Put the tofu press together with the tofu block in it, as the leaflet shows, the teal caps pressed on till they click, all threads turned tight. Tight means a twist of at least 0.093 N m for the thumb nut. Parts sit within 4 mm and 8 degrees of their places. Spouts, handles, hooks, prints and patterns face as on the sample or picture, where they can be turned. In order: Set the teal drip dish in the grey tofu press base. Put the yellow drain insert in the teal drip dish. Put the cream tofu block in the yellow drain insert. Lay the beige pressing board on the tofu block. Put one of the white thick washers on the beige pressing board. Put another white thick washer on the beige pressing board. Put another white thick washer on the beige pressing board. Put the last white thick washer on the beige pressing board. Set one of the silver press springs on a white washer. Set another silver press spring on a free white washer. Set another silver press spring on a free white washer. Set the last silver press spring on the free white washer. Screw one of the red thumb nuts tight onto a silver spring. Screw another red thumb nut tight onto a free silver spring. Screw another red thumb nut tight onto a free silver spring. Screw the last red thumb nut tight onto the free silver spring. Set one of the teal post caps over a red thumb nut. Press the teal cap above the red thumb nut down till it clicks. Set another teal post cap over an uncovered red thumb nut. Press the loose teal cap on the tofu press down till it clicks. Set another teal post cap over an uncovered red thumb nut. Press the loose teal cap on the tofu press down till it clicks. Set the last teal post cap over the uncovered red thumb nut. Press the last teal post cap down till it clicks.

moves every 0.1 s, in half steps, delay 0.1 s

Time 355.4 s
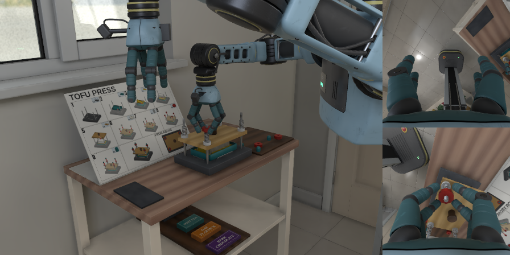C518 R510588508500600500405500533021t519481631i519519631m481519631r481481631e570537555 L478539423500600500511500599112t519566631i519434631m481434631r481566631e519496359

R502500498500360500500t500506500i500495500m500496500r500505500
R502498498500388500500
R500498498500422500500t500506500i500495500m500496500
R500498498500458500500t500506500i500495500m500496500r500505500
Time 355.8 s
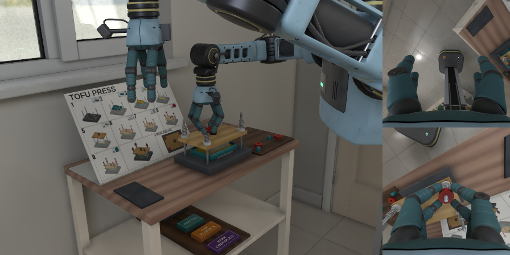C518 R510588508500600500408500462012t519486631i519515631m481516631r481485631e570536556 L478539423500600500511500599112t519566631i519434631m481434631r481566631e519497359

Rt500506500i500495500m500496500r500505500
Rt500506500i500495500m500496500
Rt500506499i500494500m500496500r500505500
Ri500494499m500496500r500505500
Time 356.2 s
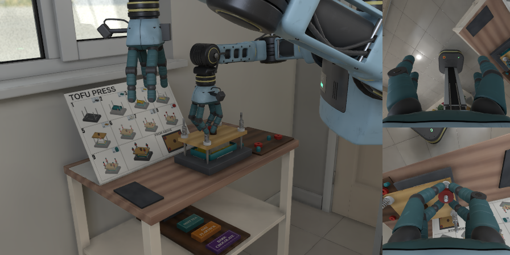C518 R510588508500600500413500450004t519491632i519511632m481511631r481489631e570536555 L478539423500600500511500599112t519566631i519434631m481434631r481566631e519497359

Ri500493499m500496500r500506500
R500500498500524500500m500495500r500506499
R502500498500564500500m500495500
R502500498500604500500t499505498i500494497m500496498r500506497
